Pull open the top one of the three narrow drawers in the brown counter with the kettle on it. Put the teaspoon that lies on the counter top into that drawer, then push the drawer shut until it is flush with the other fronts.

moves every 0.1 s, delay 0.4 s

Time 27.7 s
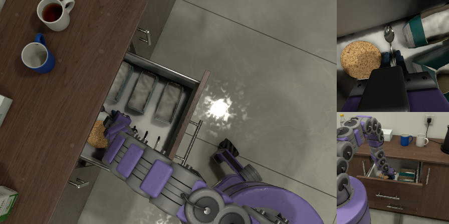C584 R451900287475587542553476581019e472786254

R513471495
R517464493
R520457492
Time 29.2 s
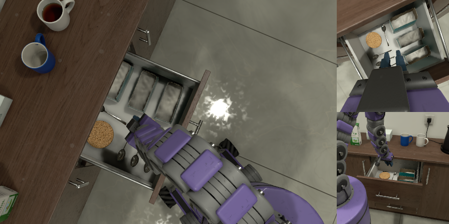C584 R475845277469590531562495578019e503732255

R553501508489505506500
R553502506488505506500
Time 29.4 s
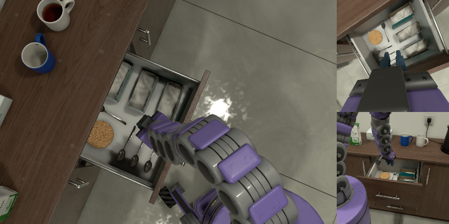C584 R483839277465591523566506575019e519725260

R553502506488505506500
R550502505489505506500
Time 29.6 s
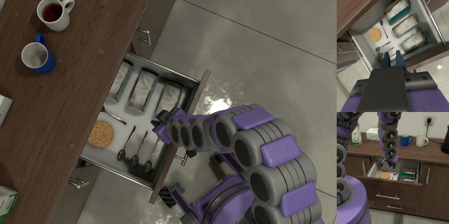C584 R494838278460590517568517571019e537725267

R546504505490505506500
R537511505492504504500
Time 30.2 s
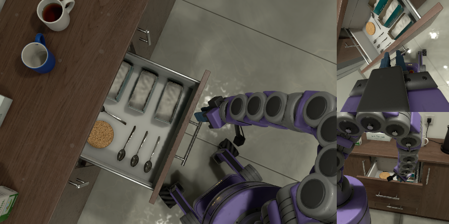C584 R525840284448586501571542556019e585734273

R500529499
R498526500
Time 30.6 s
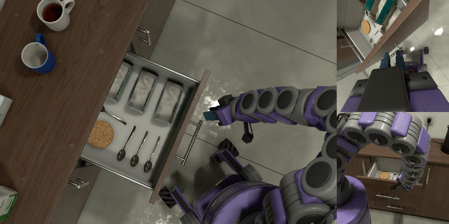C584 R531850284446584498571547553019e594746277

R484506505
R482501506
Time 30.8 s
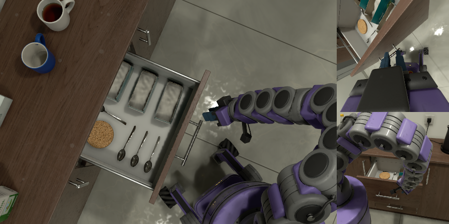C584 R530859284446584498571546553019e594752279

R481499508
R476498511
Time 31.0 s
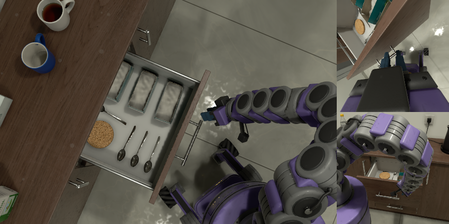C584 R530863285447585498571546553019e593758281

R470498514
R466498515
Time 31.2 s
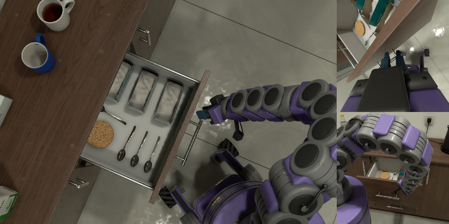C584 R525865287447585498571546553019e590759283

R465498515
R465498516
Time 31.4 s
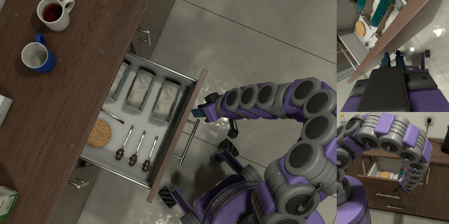C584 R521864288447585498571546553019e585759284

R466498515
R466498516
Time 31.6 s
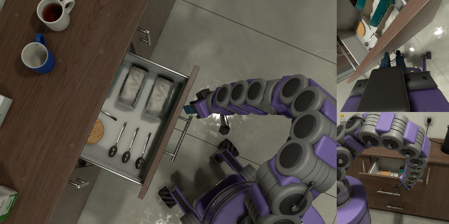C584 R514865291447585497571546553019e578759286

R466498516
R465498516e462501501
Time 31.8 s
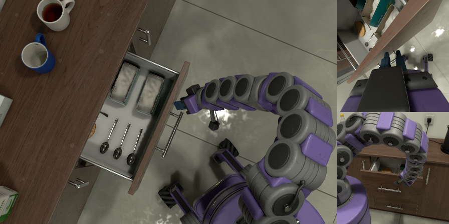C584 R508865294447585497572546553019e570759288

R465498516e460500501
R465497516e459500501
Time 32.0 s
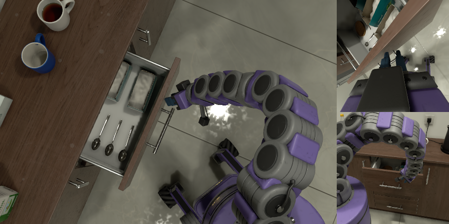C584 R499865298447585497571546553019e563759289

R466497515e459502501
R466498515e460503499
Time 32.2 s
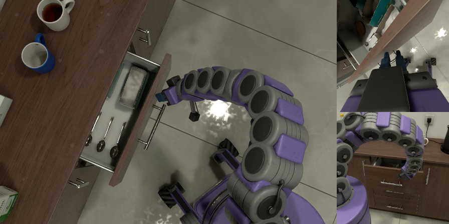C584 R491865301447585497571546553019e555760289

R467498514
R471498512
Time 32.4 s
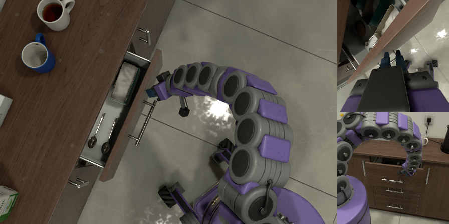C584 R484865304447585497571546553019e546760290

R477498510502501501500
R485498506
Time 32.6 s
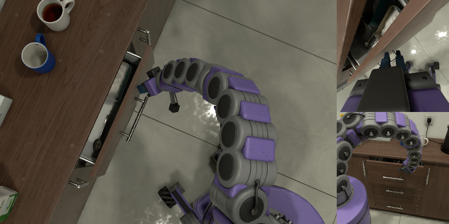C584 R476865308448585497572546553019e537760290

R491497503
R496497501
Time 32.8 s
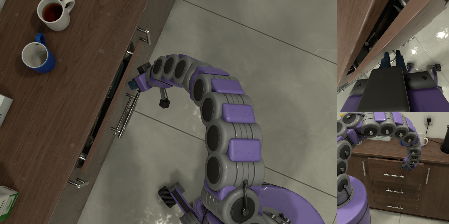C584 R469865311448585497572546553019e528761289

hold
hold
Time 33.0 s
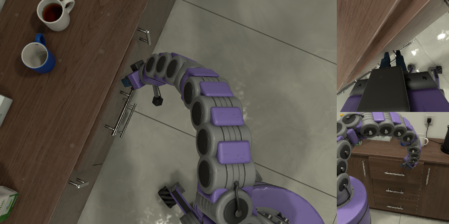C584 R465865313447585498572546553019e522762289

R500498499
R498499500
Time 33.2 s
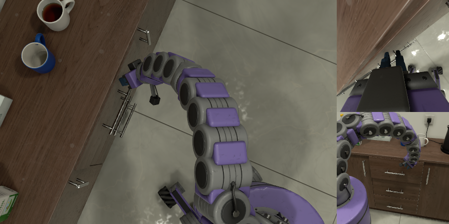C584 R463865313447585498572546553019e520762288

R496499501
R495498502
R496498501
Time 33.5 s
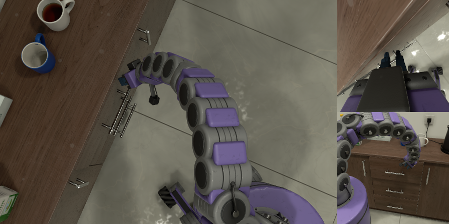C584 R463864313447585499572546553019e520762288

R497499501
R497499502
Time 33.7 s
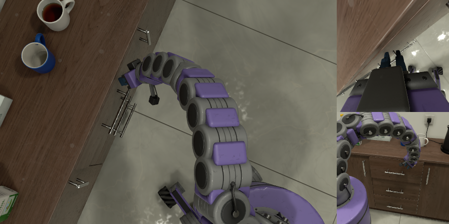C584 R463864313447585499572546553019e520762288

R497498502
R498498501
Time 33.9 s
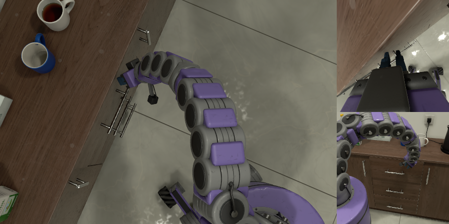C584 R462864314447585499572546553019e519762288

R497498501
R496498501
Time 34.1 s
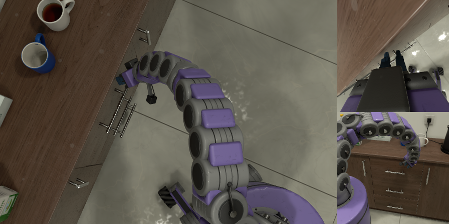C584 R461864314447585499572546553019e518763288

R501499500
R501499500
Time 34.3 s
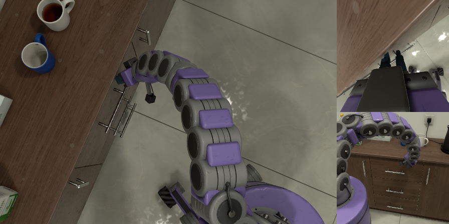C584 R460864315447585499572546553019e517763288

hold
hold
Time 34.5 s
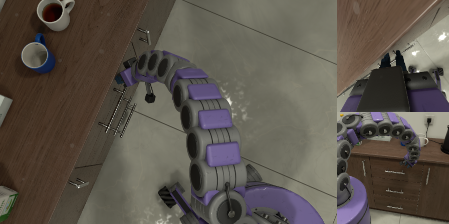C584 R460864315447585498572546553018e516763288

hold
hold
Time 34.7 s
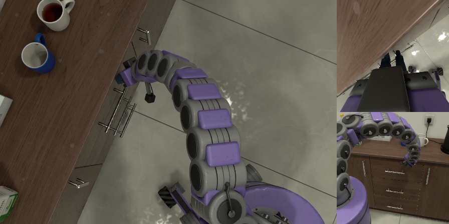C584 R460864315447585498572545553019e516763288

R509493495
R519487491500500500518
